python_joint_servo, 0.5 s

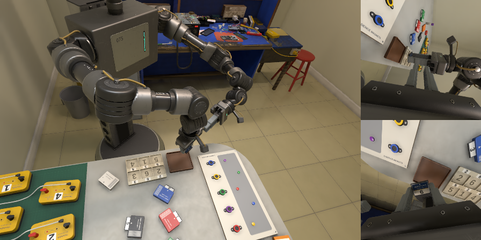R joints 100 16 -109 83 -70 19 -18, 564 -120 102, -9 13 -99, -8 -99 -12, 42. L joints 66 21 -63 72 -54 31 -48, 590 -23 165, -13 -95 -30, -5 -29 96, 16. Torso joints 699. Camera 785 -562 801, -35 58 -74, 79 60 9
right.servo_j([1.738, 0.279, -1.900, 1.443, -1.223, 0.325, -0.310])
right.gripper.move(0.042)
left.servo_j([1.158, 0.366, -1.097, 1.254, -0.940, 0.544, -0.838])
left.gripper.move(0.016)
torso.move(0.699)

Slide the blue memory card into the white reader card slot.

right.servo_j([1.705, 0.336, -1.732, 1.459, -1.239, 0.289, 0.636])
right.gripper.move(0.033)
left.servo_j([1.158, 0.366, -1.097, 1.252, -0.940, 0.545, -0.840])
